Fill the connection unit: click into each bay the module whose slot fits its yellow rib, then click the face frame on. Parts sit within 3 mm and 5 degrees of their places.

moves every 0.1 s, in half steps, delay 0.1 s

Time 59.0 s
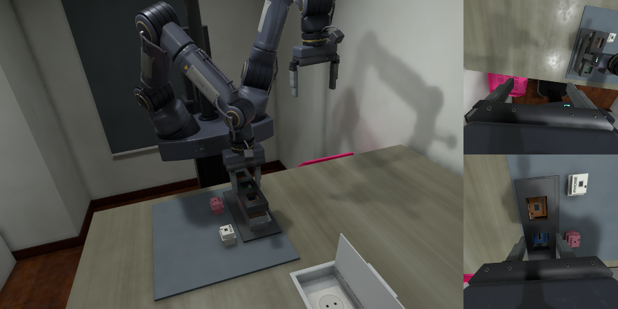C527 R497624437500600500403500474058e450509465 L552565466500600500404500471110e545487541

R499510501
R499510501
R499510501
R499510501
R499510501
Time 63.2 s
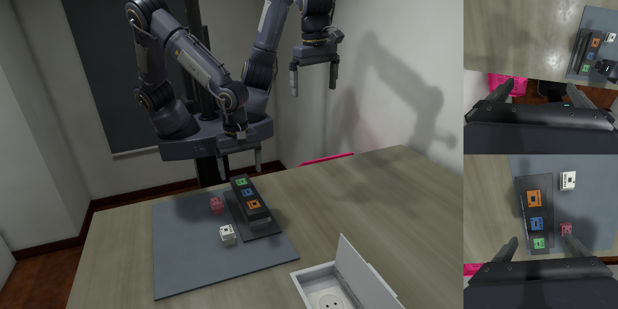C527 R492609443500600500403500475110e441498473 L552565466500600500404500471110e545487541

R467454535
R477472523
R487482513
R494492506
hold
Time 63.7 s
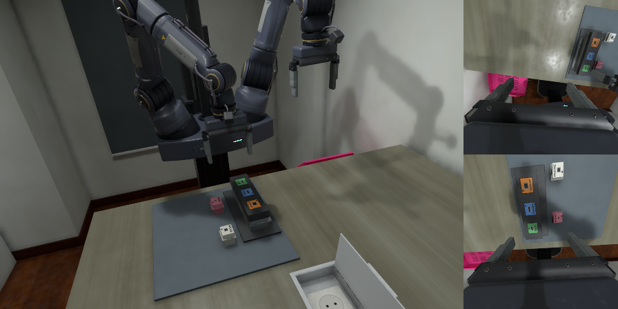C527 R487602448500600500403500475110e434493478 L552565465500600500404500471110e545487541

hold
hold
hold
hold
hold
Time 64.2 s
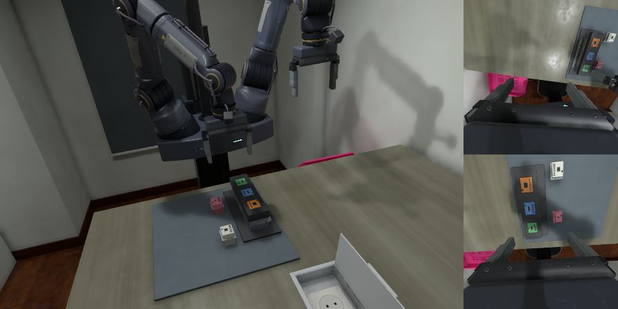C527 R487602448500600500403500475110e434493478 L552565465500600500404500471110e545487541

hold
hold
hold
hold
hold
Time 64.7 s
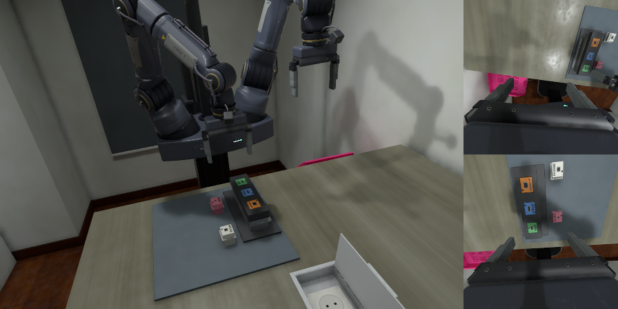C527 R487602448500600500403500475110e434493478 L552565466500600500404500471110e545487541

done
